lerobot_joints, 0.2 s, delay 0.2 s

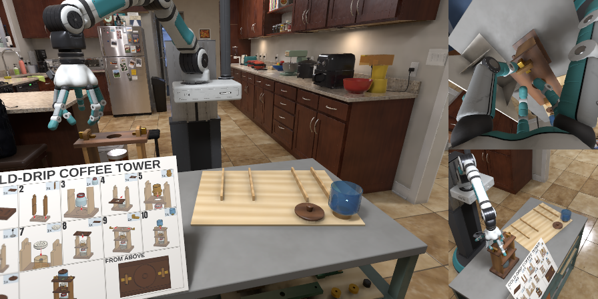R joints 35 41 71 0 66 -123, 606 -376 318, 3 -2 -100, 2 100 -2, 41, tips 0 -29 146, 113 -37 129, 17 23 146, -17 23 146, -109 -35 133. Torso joints 776. Base. Camera 1380 -133 502, -91 19 -37, 21 98 -2
{"j1.pos": 34.6, "j2.pos": 40.8, "j3.pos": 70.9, "j4.pos": 0.3, "j5.pos": 66.1, "j6.pos": -123.4, "grip.pos": 26, "thumb_x.pos": 0.0, "thumb_y.pos": -29.0, "thumb_z.pos": 146.3, "index_x.pos": 112.9, "index_y.pos": -36.7, "index_z.pos": 129.1, "middle_x.pos": 16.7, "middle_y.pos": 23.1, "middle_z.pos": 146.3, "ring_x.pos": -16.7, "ring_y.pos": 23.2, "ring_z.pos": 146.3, "little_x.pos": -108.7, "little_y.pos": -35.2, "little_z.pos": 133.0, "t1.pos": 776.0, "forward.pos": 0.0, "left.pos": 0.0, "turn_left.pos": 0.0}

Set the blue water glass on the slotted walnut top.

{"j1.pos": 28.9, "j2.pos": 22.9, "j3.pos": 96.9, "j4.pos": 1.2, "j5.pos": 38.8, "j6.pos": -119.3, "grip.pos": 26, "thumb_x.pos": 0.0, "thumb_y.pos": -29.1, "thumb_z.pos": 146.3, "index_x.pos": 112.1, "index_y.pos": -36.9, "index_z.pos": 129.3, "middle_x.pos": 16.6, "middle_y.pos": 23.3, "middle_z.pos": 146.5, "ring_x.pos": -16.5, "ring_y.pos": 23.2, "ring_z.pos": 146.5, "little_x.pos": -111.7, "little_y.pos": -36.3, "little_z.pos": 130.0, "t1.pos": 776.0, "forward.pos": 0.0, "left.pos": 0.0, "turn_left.pos": 0.0}
